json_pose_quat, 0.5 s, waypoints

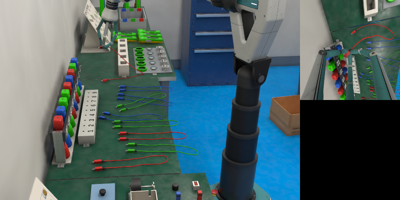R 405 -642 223, 19 -12 -97, -43 88 -19, 6, tips 0 -14 199, 6 4 197, -6 4 198. Base. Camera 1041 1111 863, -41 -79 -45, -89 46 0
{"arm": {"position": [0.405, -0.642, 0.223], "rotation": [0.082, -0.230, 0.967, -0.080], "gripper": 0.006, "thumb": [0.000, -0.014, 0.199], "index": [0.006, 0.004, 0.197], "middle": [-0.006, 0.004, 0.198]}, "base": [0.000, 0.000, 0.000]}

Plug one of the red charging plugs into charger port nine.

{"arm": {"position": [0.432, -0.611, 0.253], "rotation": [0.147, -0.519, 0.794, -0.281], "gripper": 0.021, "thumb": [0.000, 0.013, 0.188], "index": [-0.006, -0.016, 0.188], "middle": [0.008, -0.018, 0.188]}}
